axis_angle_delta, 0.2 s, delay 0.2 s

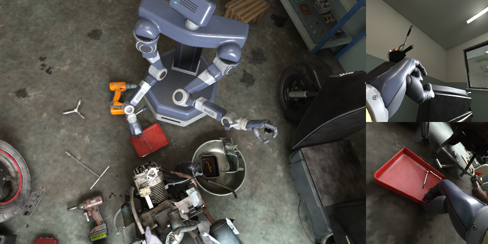R 379 -193 27, 0 0 -100, 76 65 0, 0, tips 13 39 125, 22 51 125, 3 53 124, -12 54 122, -28 51 109. L 453 484 677, 66 75 4, 41 -32 -86, 12, tips 18 -28 106, 17 -66 108, 6 -43 74, -10 -40 66, -22 -39 60. Base. Camera 881 62 1641, -38 1 -92, -24 97 11

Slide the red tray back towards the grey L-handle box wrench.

right position: 0.2 -0.1 0.1; rotation: 0.00 0.01 -1.00 9.1; gripper: 0.0; thumb: 0.4 2.2 -0.9; index: -0.1 -0.4 -0.2; middle: 0.1 -0.8 -0.4; ring: 0.1 -0.8 -0.4; little: -0.1 0.0 0.0
left position: 0.0 0.0 0.0; gripper: 1.3; thumb: 0.0 0.0 0.0; index: 0.0 0.0 0.0; middle: 0.0 -0.1 -0.1; ring: 0.0 0.0 0.0; little: 0.0 0.0 0.0
base: 0.0 0.0 0.0
